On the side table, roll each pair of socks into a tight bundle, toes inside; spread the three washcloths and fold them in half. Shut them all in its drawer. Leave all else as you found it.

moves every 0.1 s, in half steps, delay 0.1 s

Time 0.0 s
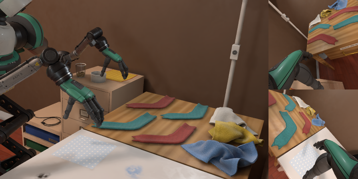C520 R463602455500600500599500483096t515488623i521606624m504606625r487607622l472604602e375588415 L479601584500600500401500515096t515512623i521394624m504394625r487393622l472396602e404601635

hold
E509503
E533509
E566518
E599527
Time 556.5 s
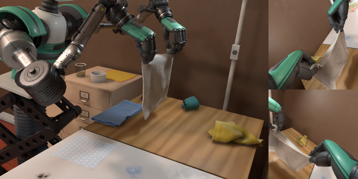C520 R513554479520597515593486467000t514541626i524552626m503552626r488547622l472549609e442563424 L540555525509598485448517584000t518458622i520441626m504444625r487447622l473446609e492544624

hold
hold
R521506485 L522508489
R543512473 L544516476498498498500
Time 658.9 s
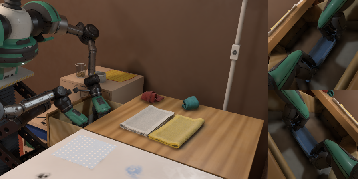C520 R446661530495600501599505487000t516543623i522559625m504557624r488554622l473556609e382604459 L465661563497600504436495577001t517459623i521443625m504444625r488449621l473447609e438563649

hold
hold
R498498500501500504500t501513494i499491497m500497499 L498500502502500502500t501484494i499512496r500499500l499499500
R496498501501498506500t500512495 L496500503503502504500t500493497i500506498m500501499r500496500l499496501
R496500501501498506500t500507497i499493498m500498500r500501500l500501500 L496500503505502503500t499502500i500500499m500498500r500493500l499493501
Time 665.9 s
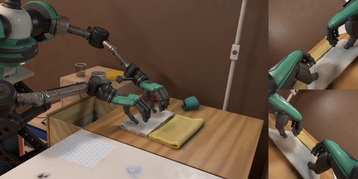C520 R513618492549587491585450484027t515526624i521568625m504568625r488569622l473571609e399588450 L532618522535587465439550562027t514474624i521432625m504431625r488431621l472429609e455563621

hold
R500502500t500498501 Lt501502500
hold
R500502500 L500502500t501503501
R493502505t501497501 L491502505
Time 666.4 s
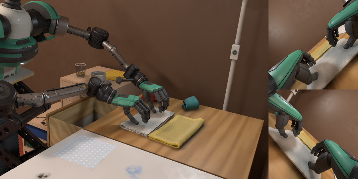C520 R513618492549587491585450484026t515527624i521568625m504568625r488569622l473571609e399588450 L532618522535587465439550562027t514473624i521432625m504431625r488431621l472429609e455563620

R483502511 L483502511
R478502513t501496501e493500493 L478502515t501504501
R478502513t501495501 L476502516t501505501
R478500513 L476502516e489502524
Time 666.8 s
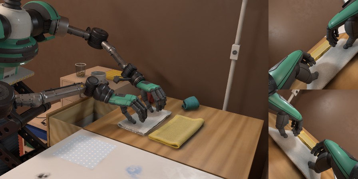C520 R509618494549586491585450484025t515528624i521568625m504568625r488569622l473571609e398588449 L528618524535587465439550562026t515473624i521432625m504431625r488431621l472429609e453564625

R478502513t500494500 L478504515t501506501e489500524
R478502513 L476504514e489502522
R480502513 L478502513e489504522
R487502508t500494501 L485502510t500506501e492502513
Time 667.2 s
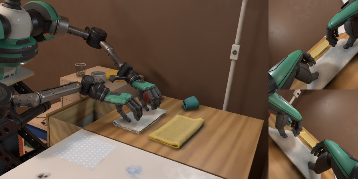C520 R505618497549587491585450484027t515526624i521568625m504568625r488569622l473571609e396589449 L523618527535587465439550562027t516474624i521432625m504431625r488431621l472429609e451564630

L495504505t500506501e497502505
Le500502500
hold
R498502500 L498504502
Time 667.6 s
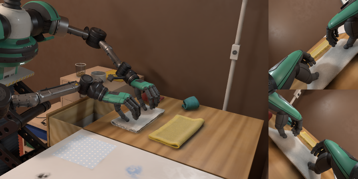C520 R504618498549587491585450484028t515525624i521568625m504568625r488569622l473571609e396589449 L522618528535587465439550562028t516474625i521432625m504431625r488431621l472429609e451564630

R489502508t501495501 L487504508t499506500
R478502513 L476504516
R472502516 L470504519
R470502519 L470504519
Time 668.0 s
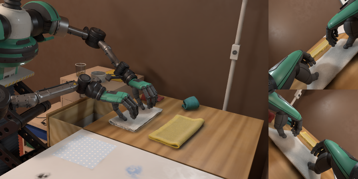C520 R500618500549587491585450484028t515525624i521568625m504568625r488569622l473571609e394590448 L518618530535587465439550562028t515475624i521432625m504431625r488431621l472429609e448565634

R472502518 L470504519t500506501
R472504518t500496501 L471502521
R472504518 L471504521
R470502519 L470504519
